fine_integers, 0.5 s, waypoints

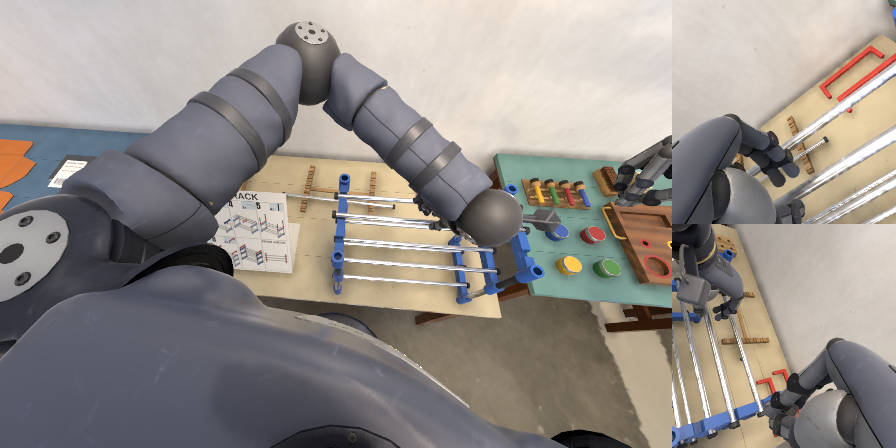R 468 -280 522, 0 1 -100, 43 90 1, 0, tips 13 41 124, 24 47 125, 6 51 124, -10 41 61, -21 40 55. L 424 -58 355, 0 2 -100, -94 -35 -1, 18, tips 15 -30 124, 24 -63 125, 6 -63 125, -10 -40 66, -21 -39 59. Base. Head 25 63. Camera 107 26 822, 41 19 -89, 42 -91 0
46768,-28010,52243,6916,30613,103,0,1343,4114,12373,2361,4738,12468,563,5089,12442,-1007,4111,6086,-2138,3980,5519,42434,-5803,35543,-25659,17809,258,1788,1481,-3015,12392,2410,-6297,12523,592,-6309,12516,-982,-4018,6589,-2100,-3886,5948,0,0,0,4371,11000

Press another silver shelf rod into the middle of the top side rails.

46773,-28005,52241,6917,30613,102,4,1376,4407,12292,2386,4939,12469,561,5024,12411,-1016,4124,6087,-2068,4050,5470,42334,-5812,35511,-25659,17808,259,870,1481,-3415,12392,2410,-5797,12523,592,-5809,12516,-986,-4024,6583,-2077,-3875,5955,2,0,-3,4367,11000
